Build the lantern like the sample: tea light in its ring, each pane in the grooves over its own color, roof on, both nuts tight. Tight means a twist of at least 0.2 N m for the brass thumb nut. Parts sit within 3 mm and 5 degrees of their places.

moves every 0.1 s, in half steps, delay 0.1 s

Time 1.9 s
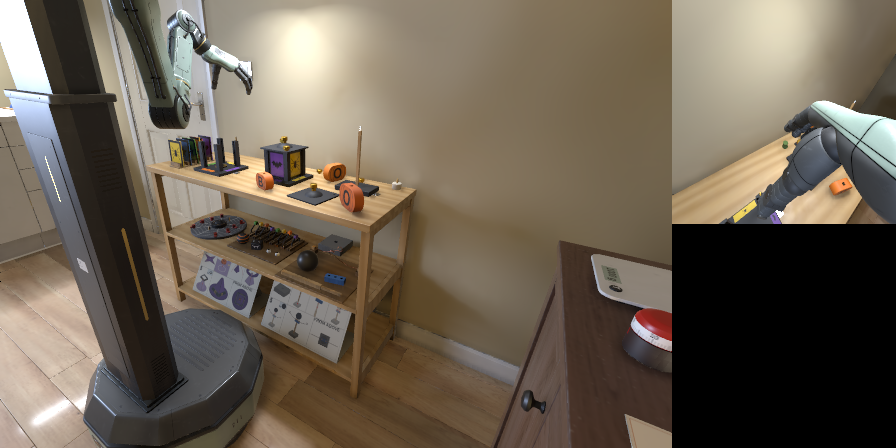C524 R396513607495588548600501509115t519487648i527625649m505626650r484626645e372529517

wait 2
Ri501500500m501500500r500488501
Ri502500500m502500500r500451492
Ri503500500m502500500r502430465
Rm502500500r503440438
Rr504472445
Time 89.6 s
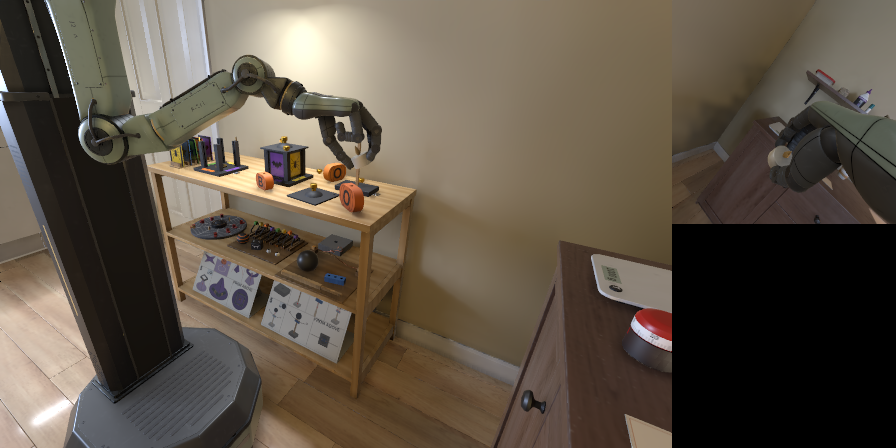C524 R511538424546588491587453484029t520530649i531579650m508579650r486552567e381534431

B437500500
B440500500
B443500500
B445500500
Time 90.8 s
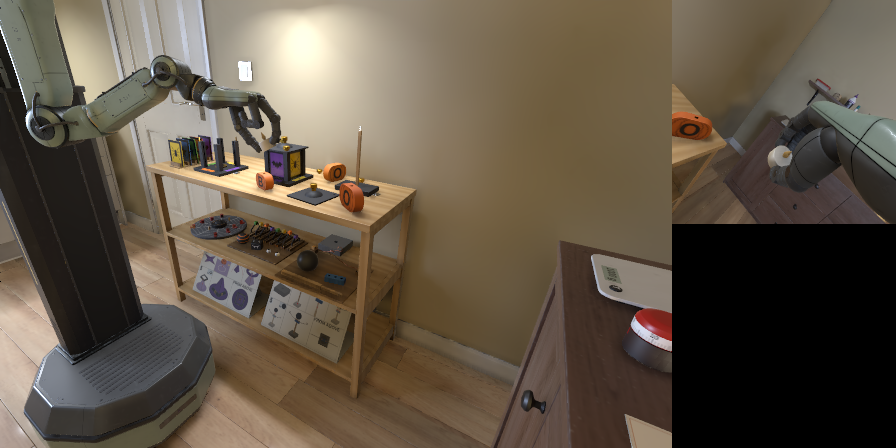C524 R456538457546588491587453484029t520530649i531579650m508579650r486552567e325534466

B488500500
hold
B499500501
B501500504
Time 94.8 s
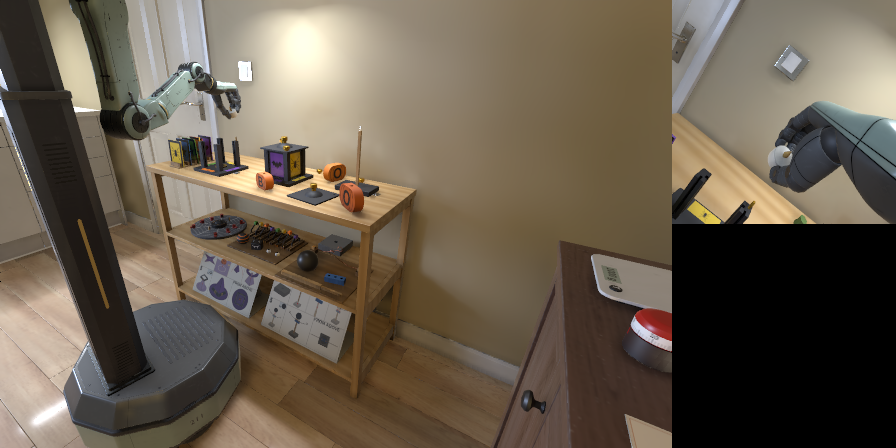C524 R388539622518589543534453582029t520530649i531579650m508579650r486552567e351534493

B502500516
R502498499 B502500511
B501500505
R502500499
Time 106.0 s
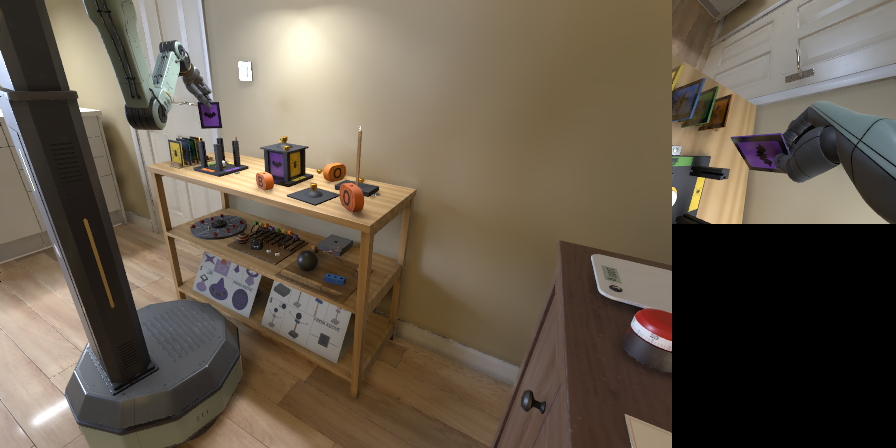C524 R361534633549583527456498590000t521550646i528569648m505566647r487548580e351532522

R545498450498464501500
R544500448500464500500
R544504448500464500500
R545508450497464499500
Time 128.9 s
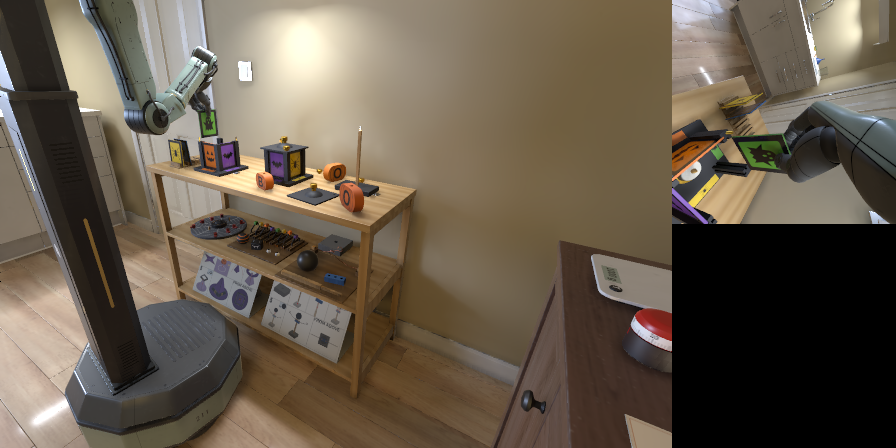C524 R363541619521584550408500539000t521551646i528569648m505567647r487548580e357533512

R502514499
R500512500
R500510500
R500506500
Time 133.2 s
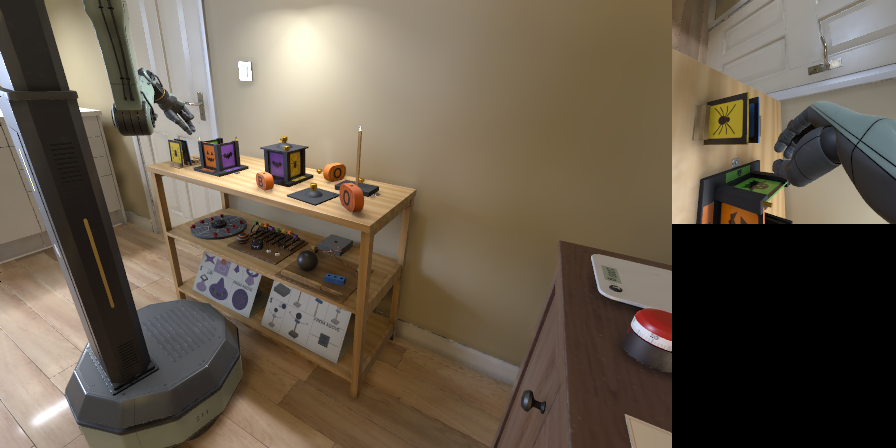C524 R339560620555583510481500598012t520541648i530572650m508572650r487548580e349534508

R469506507500534500500
R468508505500536500500
R468508505500536500500
R471508506500534500500
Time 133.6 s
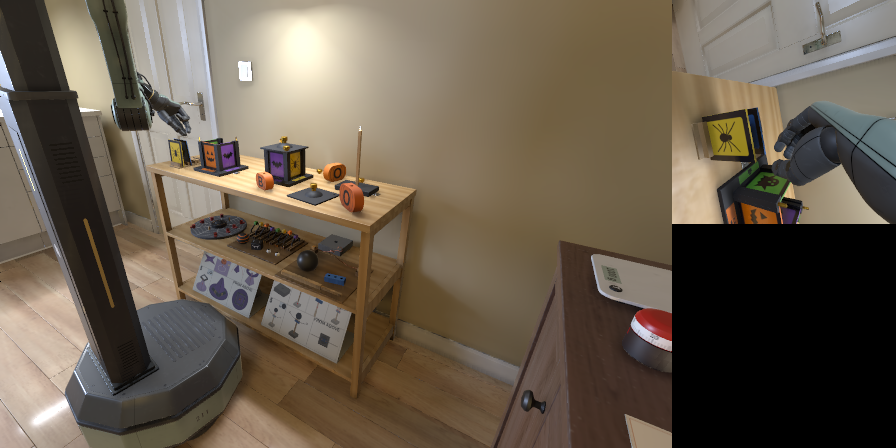C524 R333562621556583495509500600013t520540649i531572650m508572650r487548580e342532518

R471508506499534498500
R471510506497534499500
R471508506498534501500
R475506505500530500500
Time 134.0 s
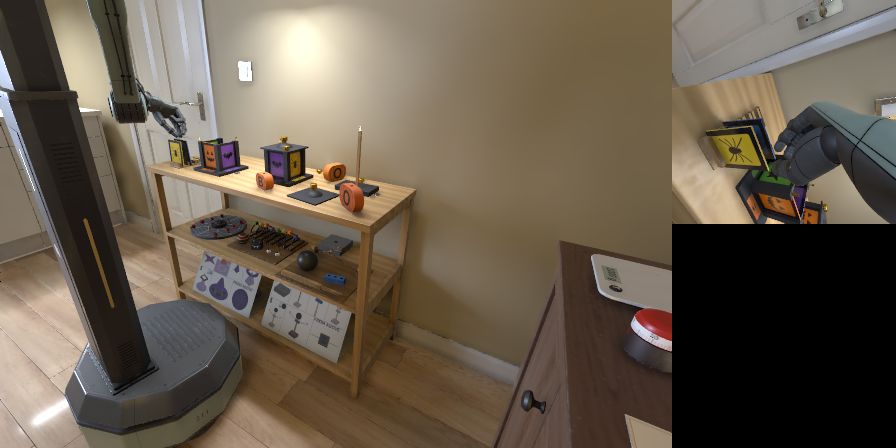C524 R326564621554582480534500594013t520540649i531572650m508572650r487548580e334528529

R479506503500526500500
R484506500500520500500
R489504502500514500500
hold
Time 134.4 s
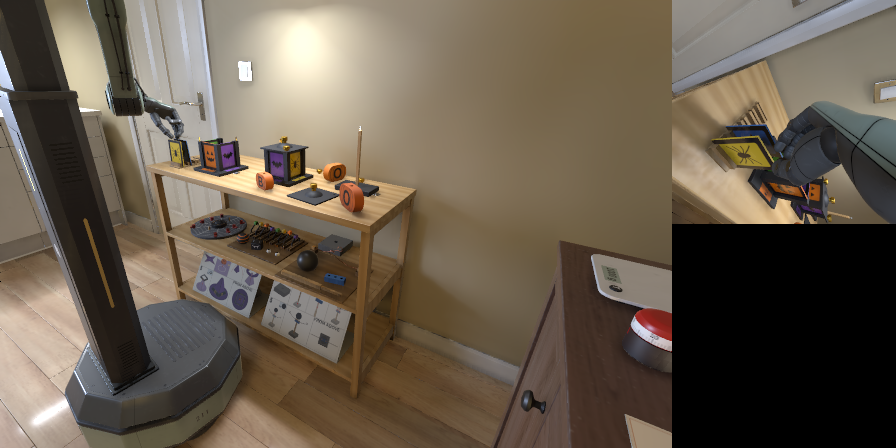C524 R322565622550582471551500586013t520540649i531572650m508572650r487548580e327523537

hold
hold
R497518499
R496538500
R496542500
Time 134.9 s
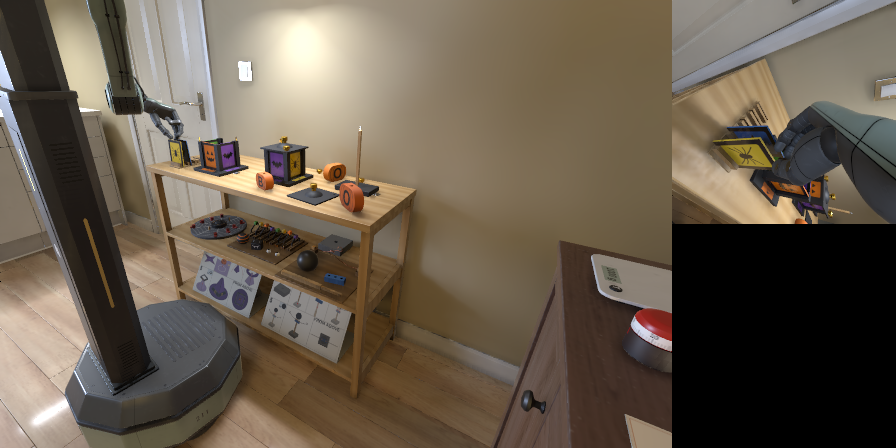C524 R321567622549582470552500585013t520540649i531572650m508572650r487548580e326522539

R498536501
R500520500
hold
hold
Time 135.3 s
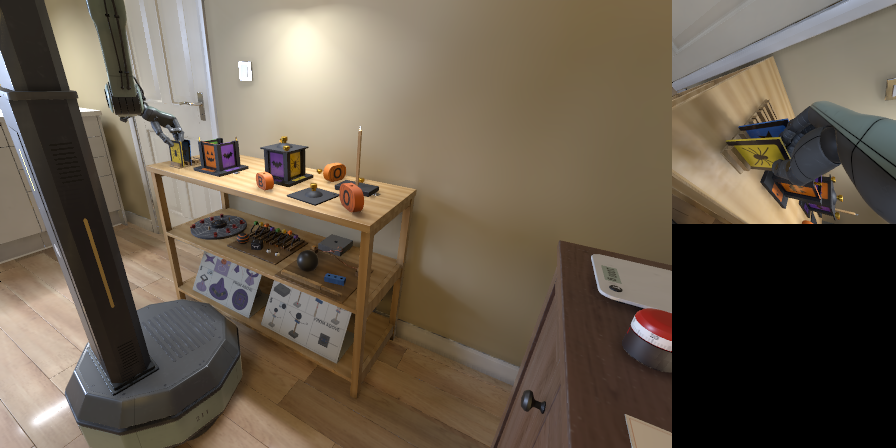C524 R320574622549582470552500585013t520540649i531572650m508572650r487548580e326522539

hold
hold
Rm501501500
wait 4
Rm500502500
hold
Rt500503500i498497500m498500500
Rt503520494i497491497m498497501
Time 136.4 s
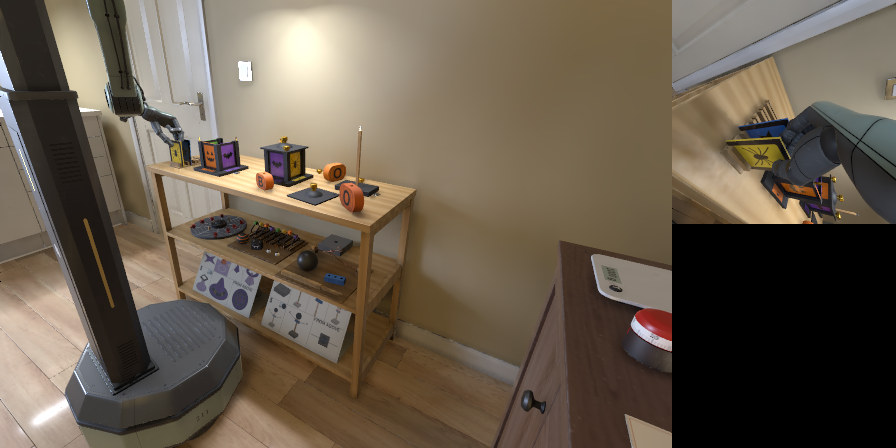C524 R320574622549582470552500585013t520540649i531572650m509572649r487548580e326522539

Rt503520494i497491497m498491496
Rt503519493i498491496m499491495
R500500500t504521490i499491496m499491495
Rt504522489i499491496m499491495
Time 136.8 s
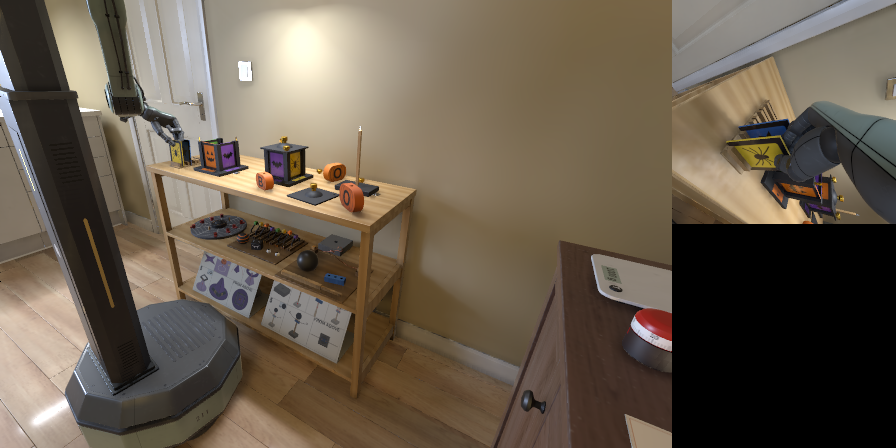C524 R321574622549582470552500585000t521550647i528568649m506569648r487548580e326522539

hold
Rt504522489
hold
hold
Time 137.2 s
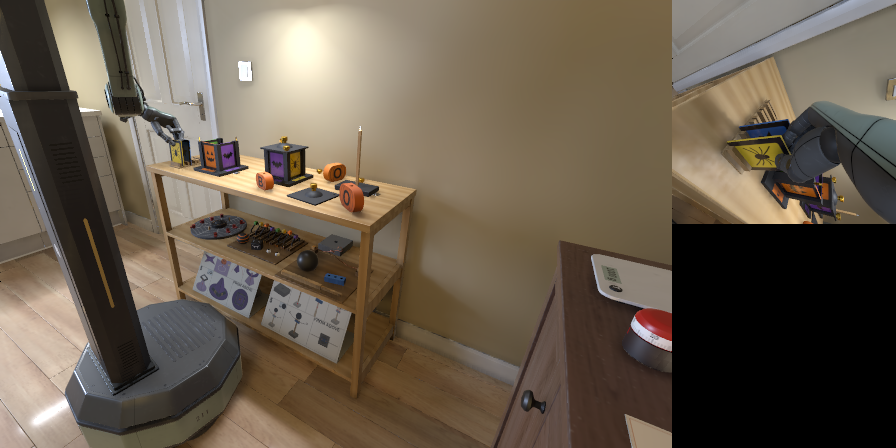C524 R320574622549582470552500585000t520551646i527568648m504569648r487548580e326522539

R500498500500500500500
R500492500
R502474499
R502450499
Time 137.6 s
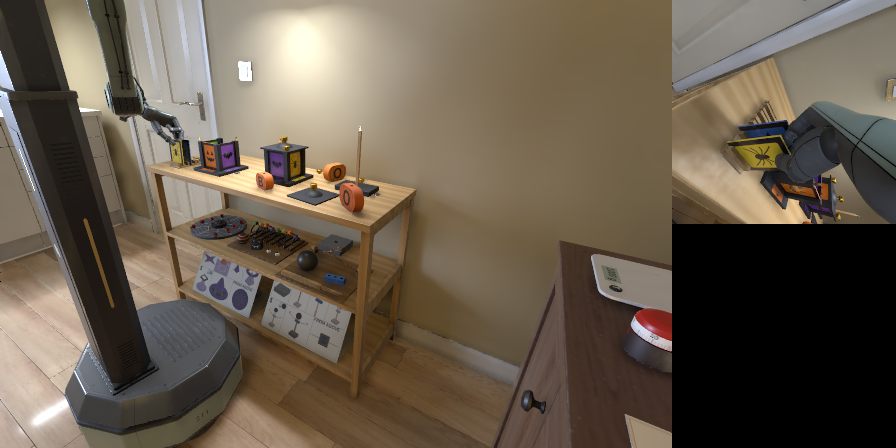C524 R320573622549582470552500586000t520551646i527568648m504569648r487548580e326522539

R500426500500498500500
R500410500500496500500
R504402500500496500500
R519402500500496500500
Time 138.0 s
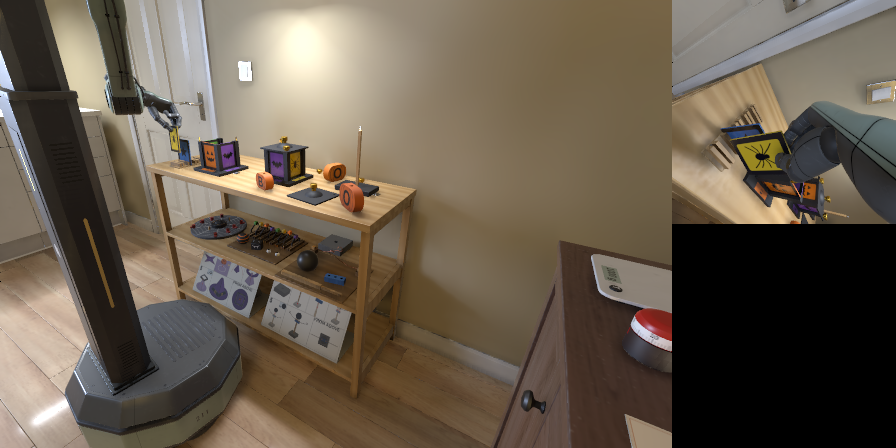C524 R321556622549582472550500587000t521552645i527570649m504568647r487548580e326522539

R545414501502496499500
R570430500502496499500
R591452500500494500500
R600470501500494500500
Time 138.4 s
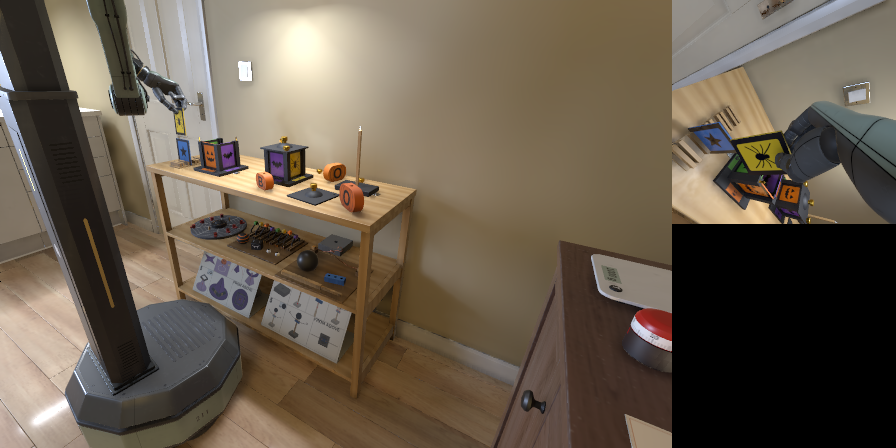C524 R332538622549583475547499588000t521552645i527570649m504568647r487548580e329523539

R603482502501496497500
R604490503501496497500
R603498502502494499500
R603502502502494499500
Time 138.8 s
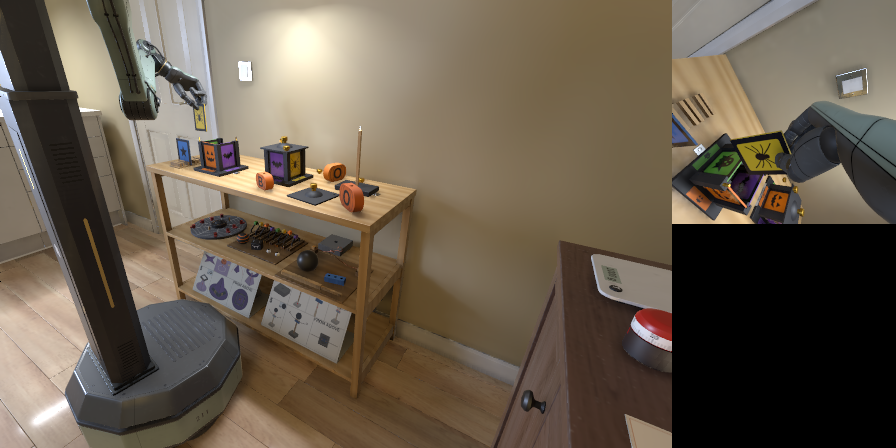C524 R355535623550583477543499590000t521552645i527570649m504568647r487548580e339526536

R596504501502494499500
R584506501502496499500
R566506501502496499500
R545504501
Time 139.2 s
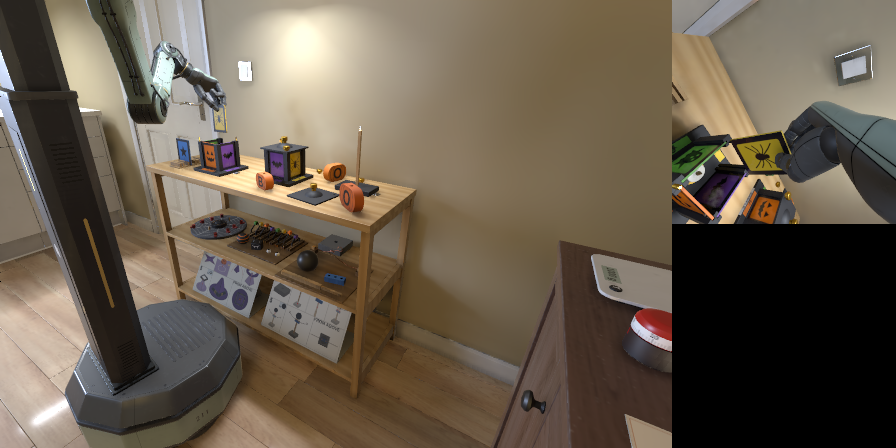C524 R375536623551584480540498592000t521552645i527570649m504568647r487548580e347528532

R522500501
hold
hold
R497500499
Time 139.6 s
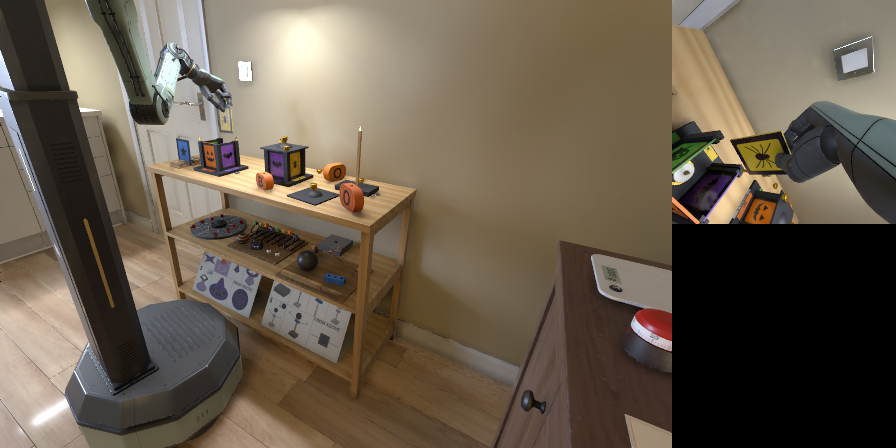C524 R379536624551584480539498592000t521552645i527570649m504568647r487548580e349529531

hold
R500502500503500501500
R501504497505496501500
R500508496507494500500
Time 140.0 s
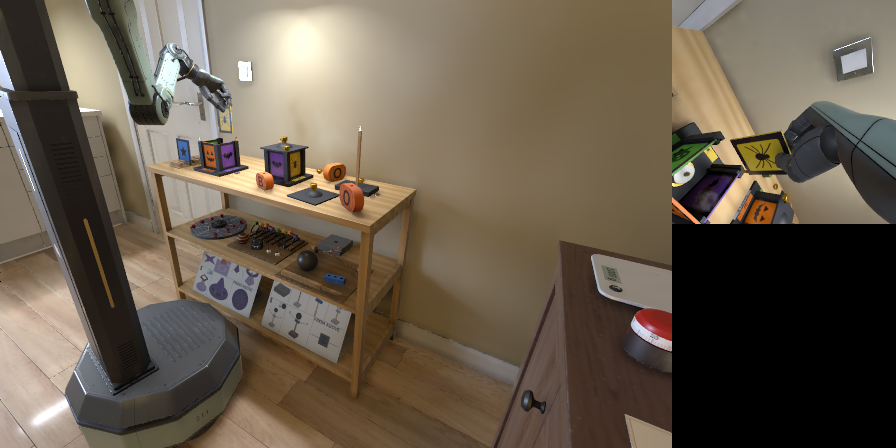C524 R379537624551584482538496592000t521552645i527570649m504568647r487548580e349529531

R500510496507494500500
R500512496507494500500
R501520497505494501500
R502524499
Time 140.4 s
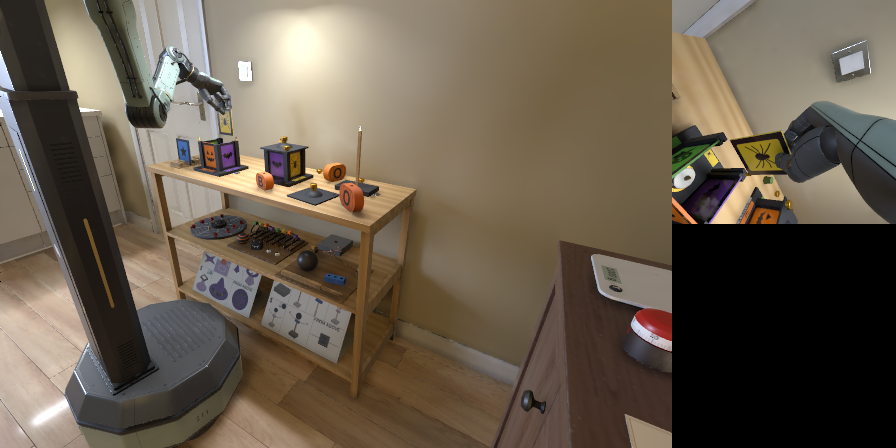C524 R379539623552585489534492594000t521552645i527570649m504568647r487548580e350531525

R502522499
R500518500
R500516500
R499512498
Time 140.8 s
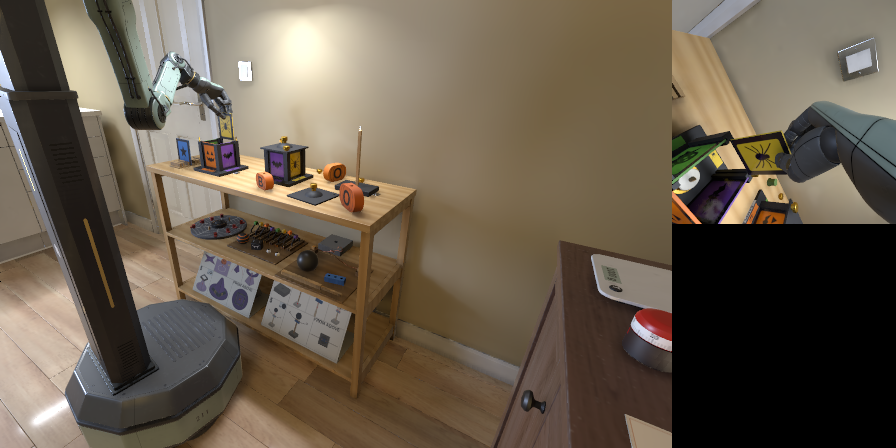C524 R379544623551585490533492594000t521552645i527570649m504568647r487548580e350532522

hold
hold
R500518500
R500538500
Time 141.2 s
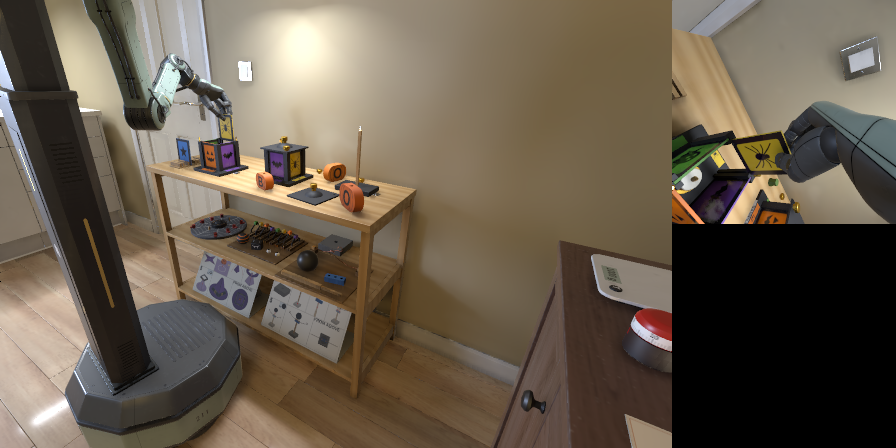C524 R379545623551585490533491594000t521552645i527570649m504568647r487548580e350532521

R500554500
R500560500
R500564500
R500564500
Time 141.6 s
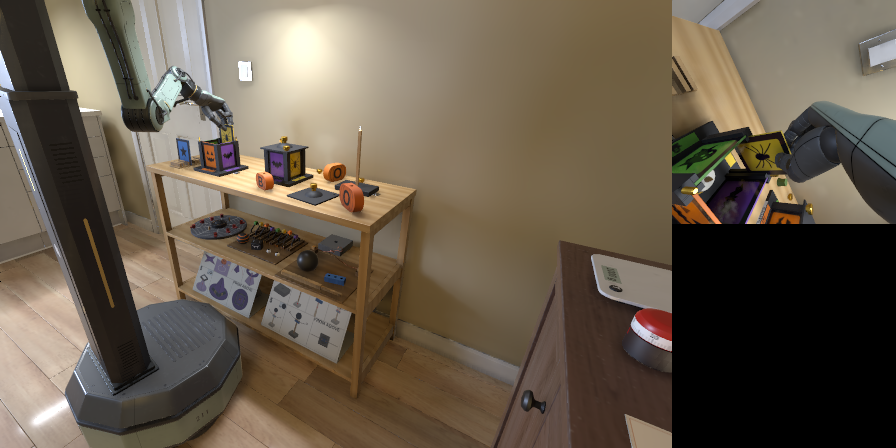C524 R379558623551585489533492594000t521552645i527570649m504568647r487548580e351533517

R500562500
R500554500
R500540500
R500526500
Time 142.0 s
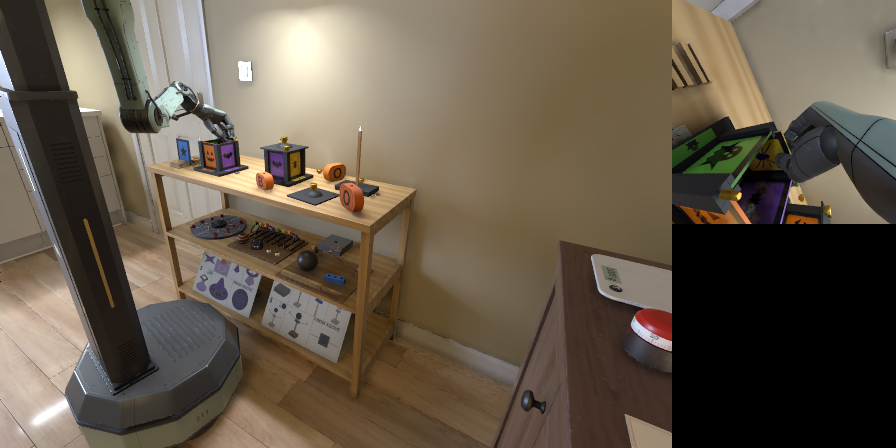C524 R379571623551585489533492594000t521552645i527570649m504568647r487548580e351533514

R499512498
hold
hold
hold
R500500500t502511495i500494498m500496498
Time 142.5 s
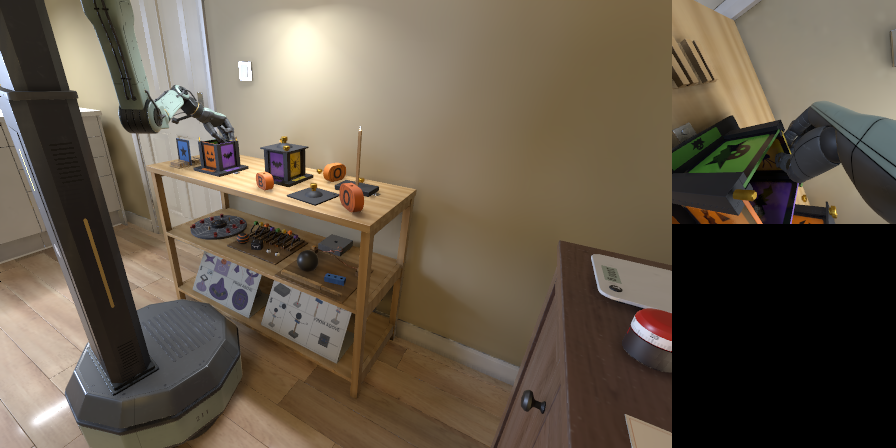C524 R379573623551585490533491594000t521552645i527570649m504568647r487548580e351533514

Rt501500500i500499500m500499500
R501498502t500499500i500501500m500501500
R501492502
R500476500t500500499i500501500m500501500
R502458496i500501500m500501500
R517438485500498500500t500495500i500505500m499505500
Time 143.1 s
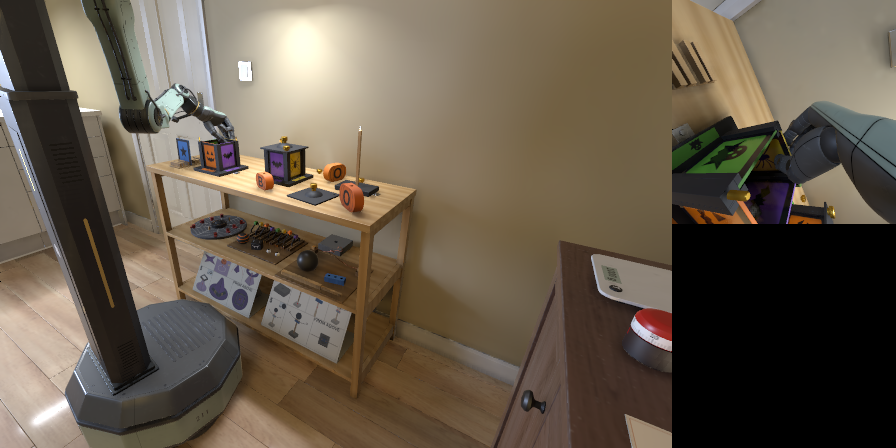C524 R379570623551585490533491594002t521550646i527572649m504569648r487548580e351533514

R534426471500496500500t499483502i501510500m501511501
R553434452498494501500t499480503i502512501m502513502
R568450439498492501500i503508501m503509502
R578466431498492501500t499493502m503504501
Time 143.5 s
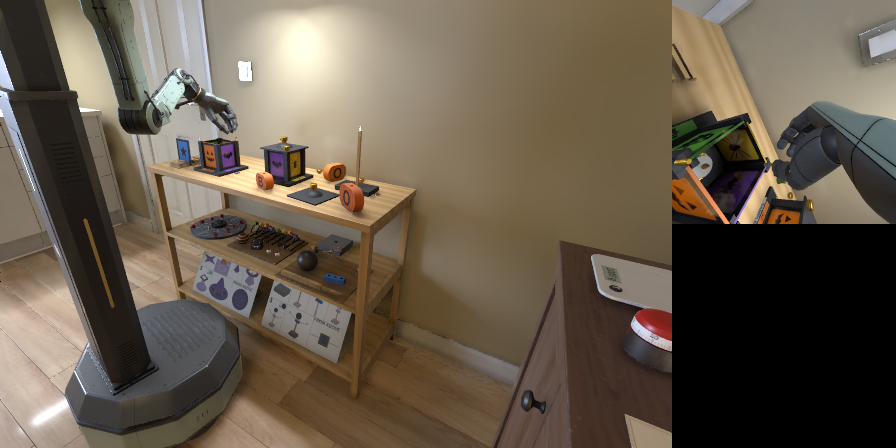C524 R386556617551585491530492595025t520536647i528581649m505579649r487548580e352534510

R581476429497492499500t499497501i501500500
R581486429497492499500i501499500
R581492429497492499500
R579494433497494499500
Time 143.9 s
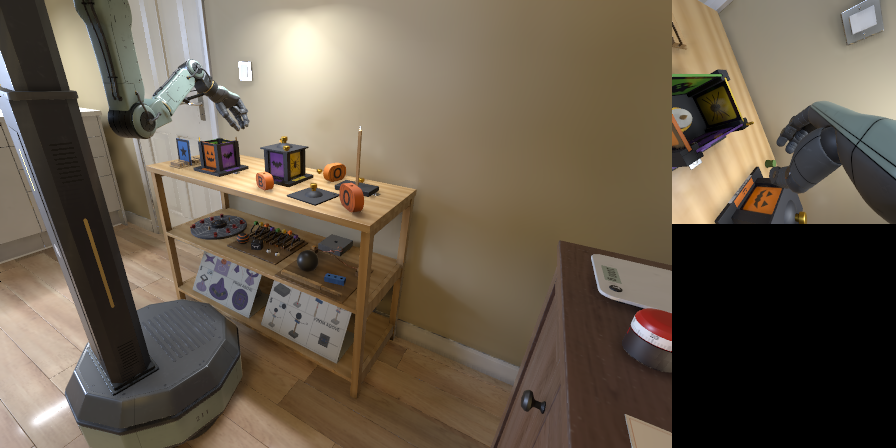C524 R403550602551586494523493597036t519529649i530584650m508583650r487548580e352534498

R573494436497494499500
R573496438499494498500
R571496439499494498500
R568496439497494499500
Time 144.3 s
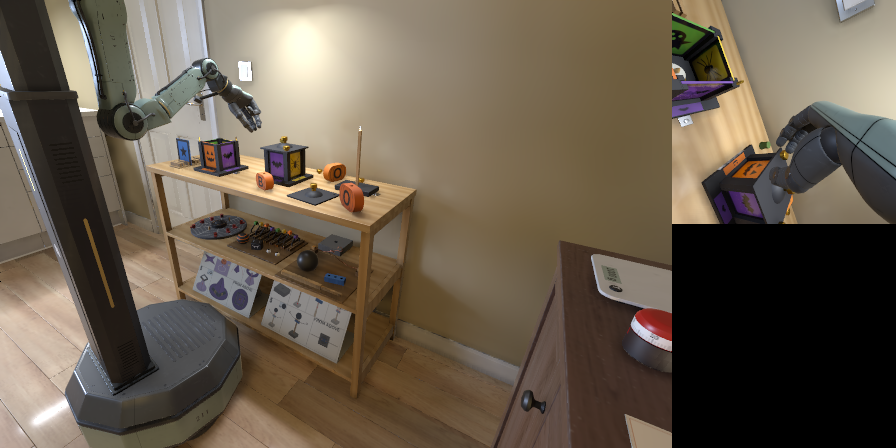C524 R420549587551586496518494598036t519529649i531584650m508583650r487548580e349534492

R567496440497494499500
R569496440497494499500
R573498438497494499500
R573502436497494499500
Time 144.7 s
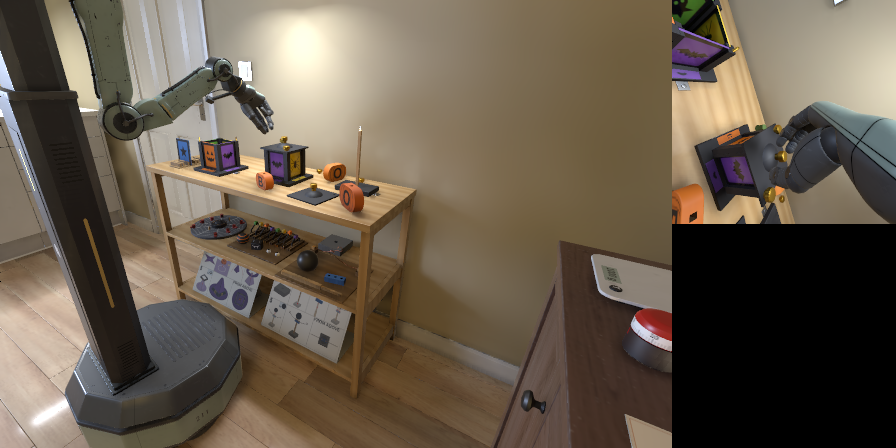C524 R435548574551586498513495599036t519529649i531584650m508583650r487548580e347534494

R577506434497492499500
R579508430496492500500
R583514428496494500500
R581520429498494501500
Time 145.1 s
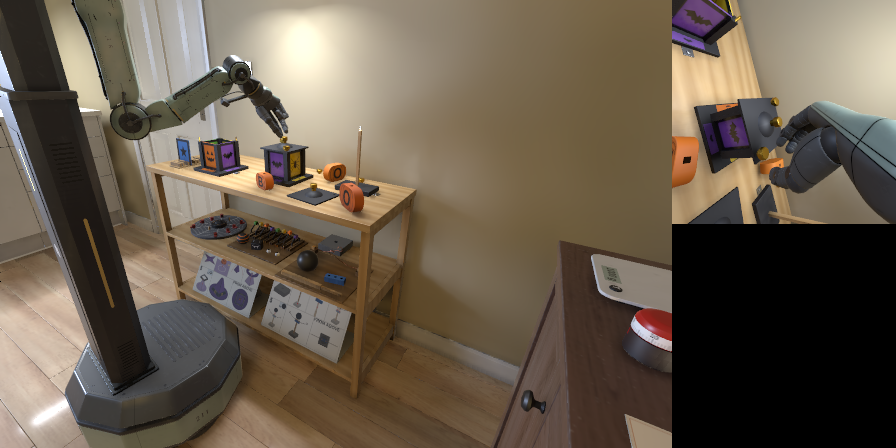C524 R452549559551586500506496600036t519529649i531584650m508583650r487548580e354534499

R580528432498492501500
R577538434496492500500
R570552438496492500500
R562566444497492499500
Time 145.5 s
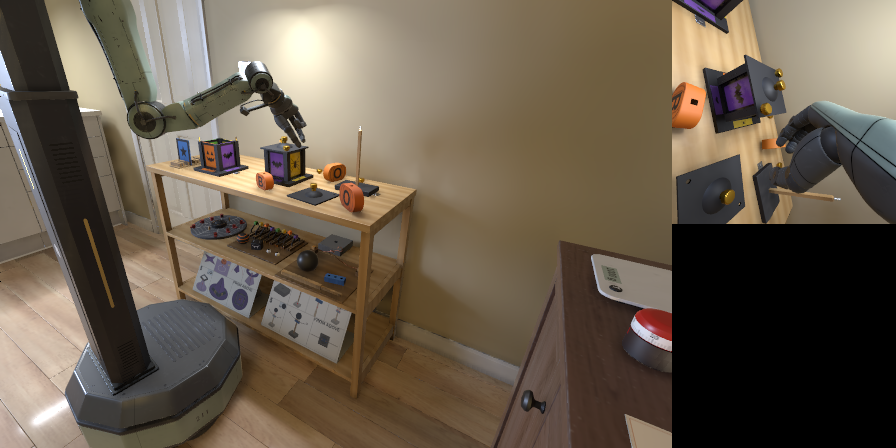C524 R470556544550587502500498600036t519529649i531584650m508583650r487548580e366533501

R549576457497494499500
R535582468497494499500
R519574482497494499500
R508558493
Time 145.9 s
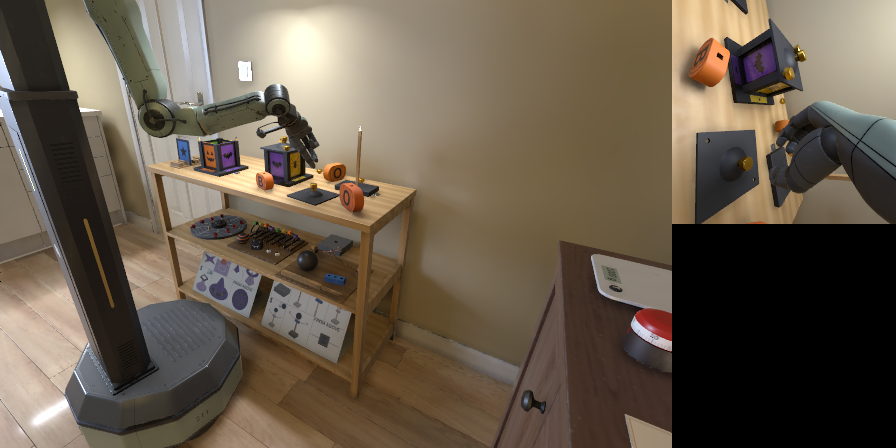C524 R482572534549587504494499600036t519529649i531584650m508583650r487548580e375532499

R502534499
hold
hold
R498500501
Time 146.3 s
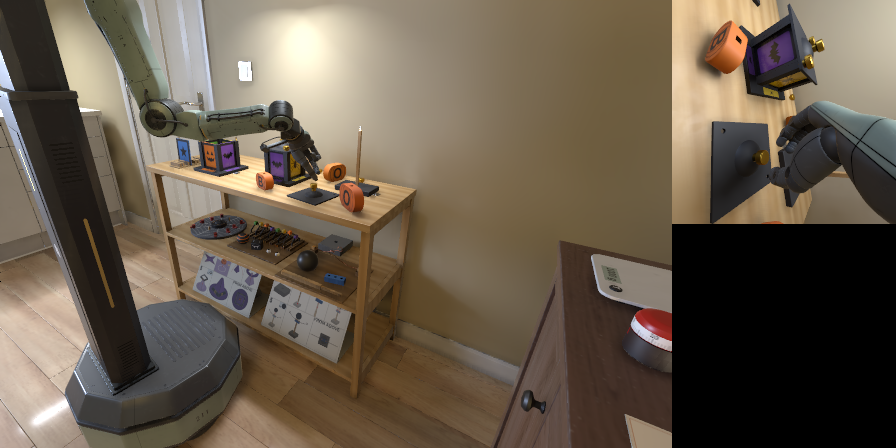C524 R483580533550587504492500600036t519529649i531584650m508583650r487548580e375532499

R498500501500498500500
R497506499
R495524496
R494538494
